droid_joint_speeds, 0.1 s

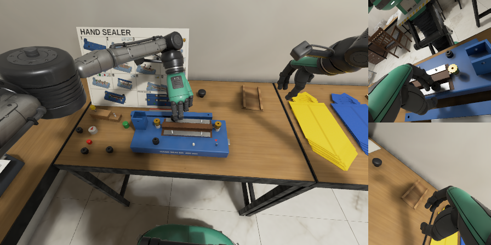R joints 121 70 -115 113 67 -56 50, 547 -277 173, 0 0 -100, 100 2 0, 31, tips 15 24 124, 23 69 125, 6 70 125, -10 40 66, -21 39 60. L joints 93 12 -98 47 122 -101 -126, 521 67 78, 0 -1 -100, 95 31 0, 24, tips 14 -30 124, 23 -74 127, 7 -65 125, -10 -40 66, -21 -39 60. Torso joints 214. Base. Head 4 43. Camera 151 4 495, 61 6 -79, 8 -100 -1

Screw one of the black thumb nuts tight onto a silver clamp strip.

[0.00, 0.00, 0.00, -0.01, 0.01, 0.01, -0.01, 0.67, 0.000, 0.000, 0.000, 0.000, 0.000, 0.000, 0.000, 0.000, 0.000, 0.000, 0.000, 0.000, 0.000, 0.000, 0.000, 0.03, 0.50, -0.02, 0.76, 0.00, 0.17, 0.21, 0.80, 0.000, 0.000, 0.000, 0.004, 0.009, -0.010, 0.000, 0.000, 0.000, 0.000, 0.000, 0.000, 0.000, 0.000, 0.000, -0.001, 0.000, 0.000, 0.00, 0.00, 0.00]
